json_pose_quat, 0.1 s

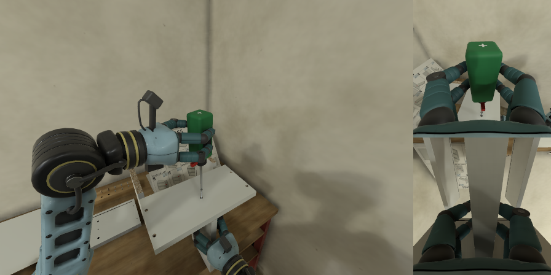R 441 -85 186, 95 32 0, -32 95 0, 10, tips 19 -12 130, 19 14 130, -19 14 131, -19 -12 130. L 444 -85 479, 47 -86 -18, -88 -48 0, 34, tips 19 25 130, 19 -26 130, -19 -25 130, -19 25 131. Base. Head -14 28. Camera 142 -23 638, 86 -21 -47, -24 -97 0
{"right": {"position": [0.441, -0.085, 0.186], "rotation": [0.697, -0.116, 0.698, 0.116], "gripper": 0.010, "thumb": [0.019, -0.012, 0.130], "index": [0.019, 0.014, 0.130], "middle": [-0.019, 0.014, 0.131], "ring": [-0.019, -0.012, 0.130]}, "left": {"position": [0.444, -0.085, 0.479], "rotation": [0.326, 0.660, -0.394, 0.550], "gripper": 0.034, "thumb": [0.019, 0.025, 0.130], "index": [0.019, -0.026, 0.130], "middle": [-0.019, -0.025, 0.130], "ring": [-0.019, 0.025, 0.131]}, "base": [0.000, 0.000, 0.000], "head": [-0.245, 0.485]}

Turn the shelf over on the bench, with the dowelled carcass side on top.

{"right": {"position": [0.441, -0.085, 0.187], "gripper": 0.000, "thumb": [0.018, 0.024, 0.106], "index": [0.019, -0.035, 0.077], "middle": [-0.019, -0.036, 0.078], "ring": [-0.019, 0.036, 0.073]}, "left": {"position": [0.444, -0.084, 0.475], "rotation": [0.326, 0.661, -0.395, 0.549], "gripper": 0.019, "thumb": [0.019, -0.014, 0.111], "index": [0.019, 0.029, 0.078], "middle": [-0.019, 0.030, 0.080], "ring": [-0.019, -0.030, 0.087]}}
